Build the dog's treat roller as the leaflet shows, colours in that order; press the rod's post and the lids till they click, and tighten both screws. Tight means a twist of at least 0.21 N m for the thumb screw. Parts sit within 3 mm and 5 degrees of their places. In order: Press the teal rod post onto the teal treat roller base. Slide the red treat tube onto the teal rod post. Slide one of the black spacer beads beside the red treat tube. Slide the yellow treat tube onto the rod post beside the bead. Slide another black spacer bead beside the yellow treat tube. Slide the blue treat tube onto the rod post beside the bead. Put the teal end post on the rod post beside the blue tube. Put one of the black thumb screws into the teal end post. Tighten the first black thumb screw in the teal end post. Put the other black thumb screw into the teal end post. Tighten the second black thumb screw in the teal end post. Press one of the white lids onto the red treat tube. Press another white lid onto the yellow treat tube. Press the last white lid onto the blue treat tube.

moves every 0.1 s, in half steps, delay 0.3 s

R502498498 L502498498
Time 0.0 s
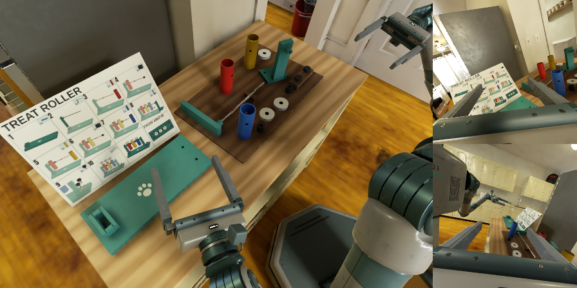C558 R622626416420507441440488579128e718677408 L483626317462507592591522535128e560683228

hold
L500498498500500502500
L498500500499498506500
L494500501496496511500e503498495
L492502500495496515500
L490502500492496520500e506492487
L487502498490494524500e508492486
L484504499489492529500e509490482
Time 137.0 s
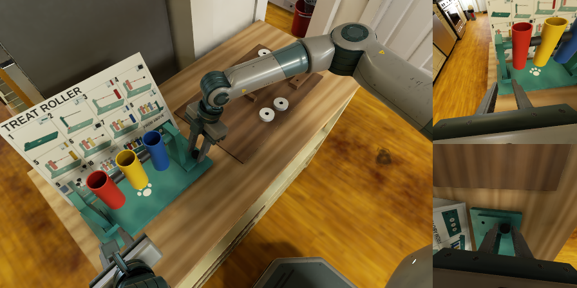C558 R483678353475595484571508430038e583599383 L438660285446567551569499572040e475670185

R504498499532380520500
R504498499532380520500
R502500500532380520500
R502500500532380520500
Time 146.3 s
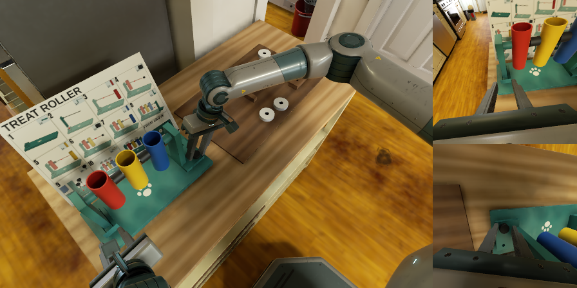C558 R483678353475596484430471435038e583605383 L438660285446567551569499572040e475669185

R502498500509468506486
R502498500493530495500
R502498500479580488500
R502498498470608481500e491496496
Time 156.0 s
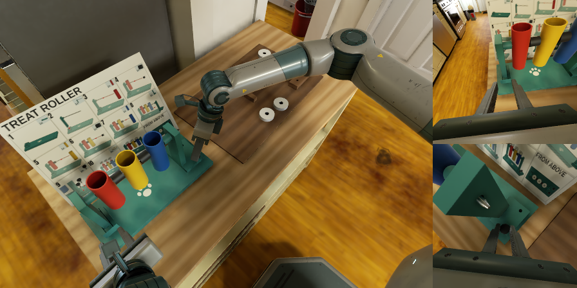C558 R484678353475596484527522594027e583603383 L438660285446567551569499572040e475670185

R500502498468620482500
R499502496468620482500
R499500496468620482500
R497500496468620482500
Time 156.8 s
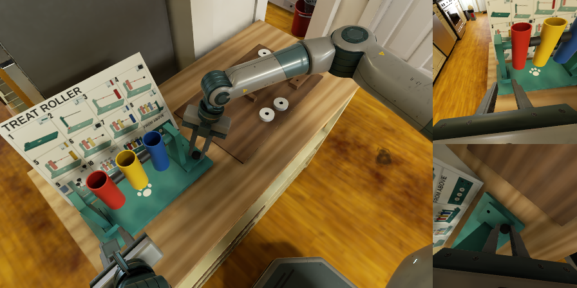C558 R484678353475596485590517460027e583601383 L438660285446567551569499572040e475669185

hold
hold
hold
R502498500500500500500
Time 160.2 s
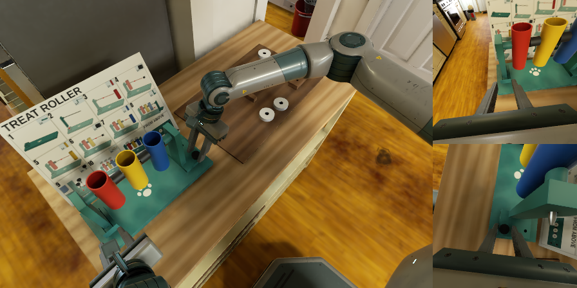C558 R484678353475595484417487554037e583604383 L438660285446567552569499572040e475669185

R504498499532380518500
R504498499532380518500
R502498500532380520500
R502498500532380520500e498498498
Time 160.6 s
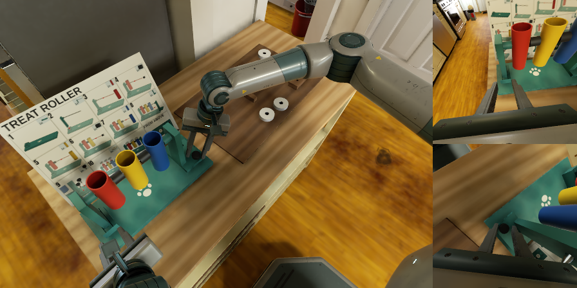C558 R484678353475595484406472480037e583605383 L438660285446567551569499572040e475669185

R502498502532380520500
R502498502532380520500
R502498500528398517500
R504498499518436511500
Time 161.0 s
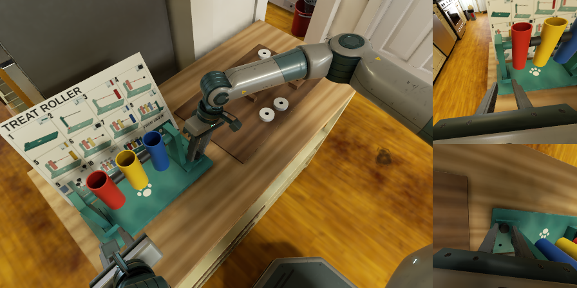C558 R484678353475595484442472423037e583606383 L438660285446567551569499572040e475669185

R504498499502492502487
R504498499486552490500
R502498500475594484500
R502498500470614481500
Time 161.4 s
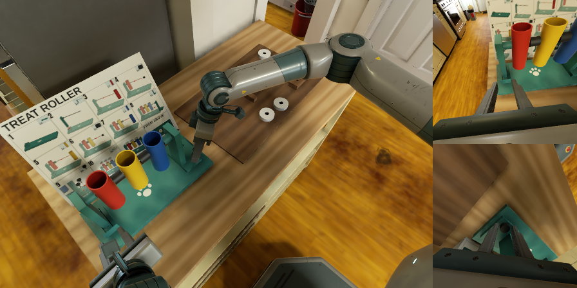C558 R484678353475595484492482402032e584606383 L438660285446567551569499572040e475669185

R502498498468620482500
R502500498466620482500e498500498
R501500496466620482500
R501500496466620482500
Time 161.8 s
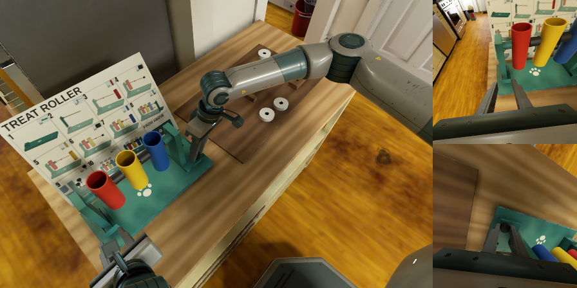C558 R484678353475596485434472430028e583605383 L438660285446567551569499572040e475669185

R499500496466620482500
R499498496466620482500
R499498496466620482500e496496499
R497498496468622482500
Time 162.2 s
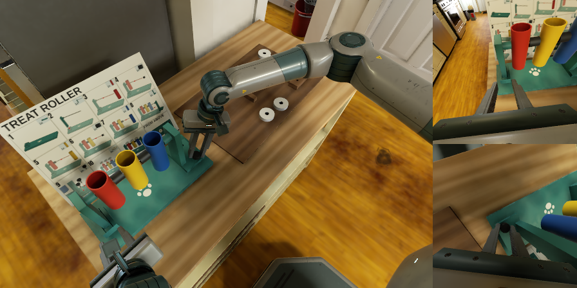C558 R484678354475596485403475500028e583605383 L438660285446567551569499572040e476669185

R497496496468622482500
R497496496468620482500
R496496499468620484500
R496496499468620484500
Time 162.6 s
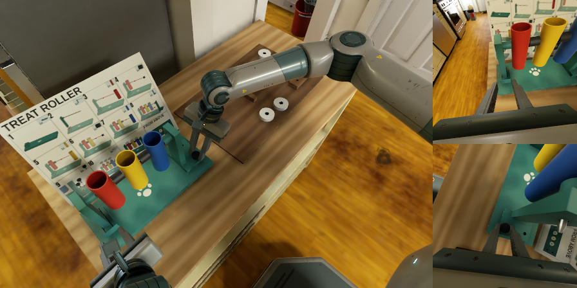C558 R484679353476596484428493570027e583604383 L438660285446567551569499572040e475669185

R496496499468622484500
R498496500466622482500
R498498500466622482500
R500498500466620482500e500498500
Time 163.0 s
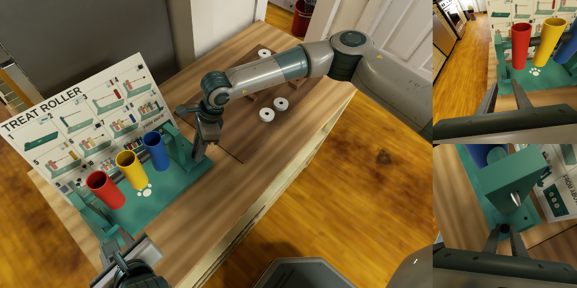C558 R484678353475596484485512598027e583604383 L438660285446567551569499572040e475669185

R500500498468620482500
R500500498468620482500
R500500498468622482500
R500500498466622482500
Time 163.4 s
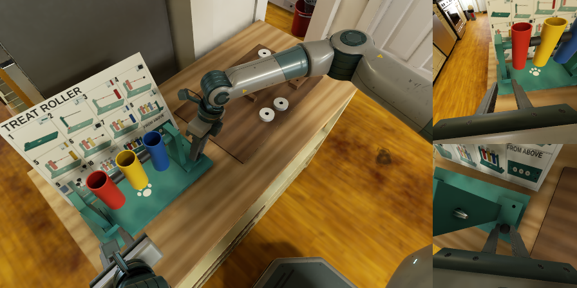C558 R484678353475596484565529571028e583603383 L438660285446567551569499572040e475670185

R497500496466620484500
R497500496468620482500e495496497
R497498496468620482500
R497498496468620482500
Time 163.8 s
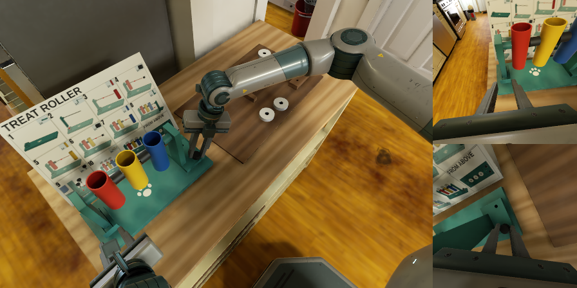C558 R484678353475596485596527511027e583602383 L438660285446567551569499572040e475670185

R497498496473602485500
R498496498482564491500
R496496499
hold
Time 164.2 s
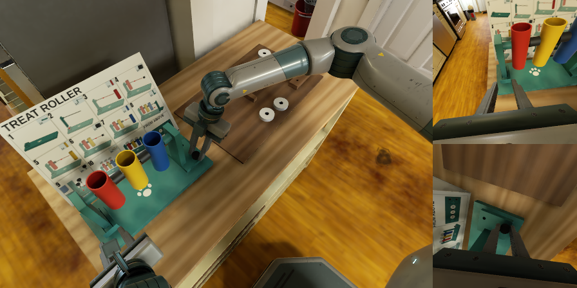C558 R484679353475596485579511439027e583601383 L438660285446567551569499572040e475670185

hold
R502498500500500500500
hold
hold
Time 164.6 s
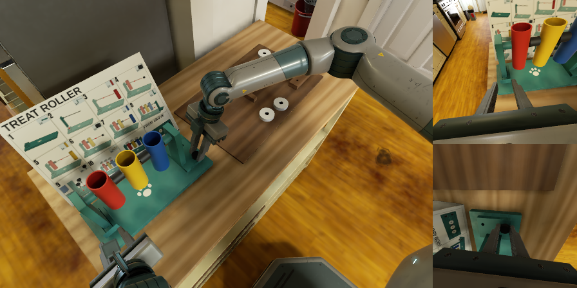C558 R484679353476596485565504424026e583601383 L438660285446567551569499572040e475670185

hold
R502498500500500500500
hold
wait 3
R502498500500500502511
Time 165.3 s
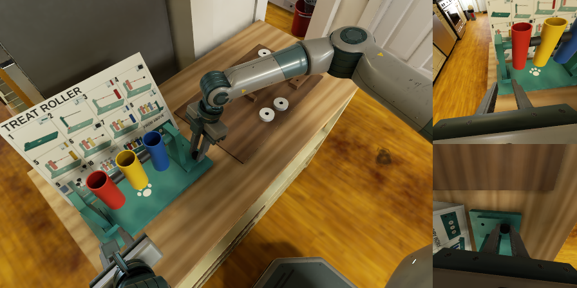C558 R484679353476596485565504424026e583601383 L438660285446567551569499572040e475670185

R498498500501498504500
R498498498
hold
R502498498505478505500
R502498500516438511500
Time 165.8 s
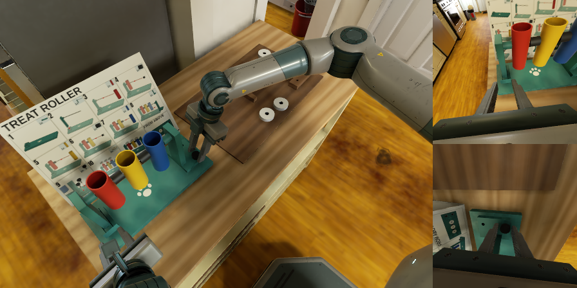C558 R484679353475596485566505425037e583601383 L438660285446567551569499572040e475670185

R502498502526404518500
R502498500530386519500
R504498499532382520500
R502498500532380520500
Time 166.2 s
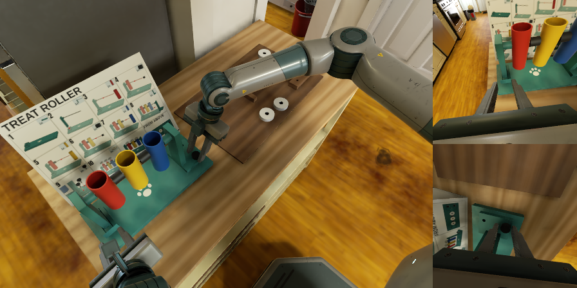C558 R484679353474595485580512442037e583602383 L438660285446567551569499572040e475670185

R502498500532380520500
R502498500532380520500
R504498499532380520500e498502498
R504498499532380520500
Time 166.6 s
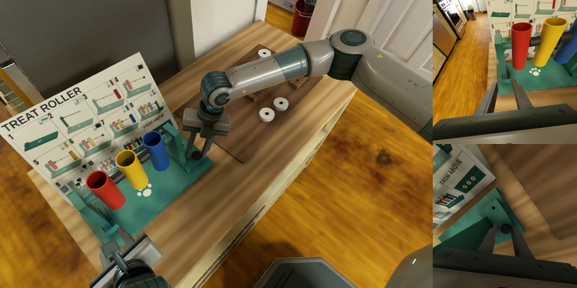C558 R483679353474595484593529523037e584604383 L438660285446567551569499572040e475670185

R504496499532380520500
R502498500532380520500
R502498500532380520500
R502498500532380520500
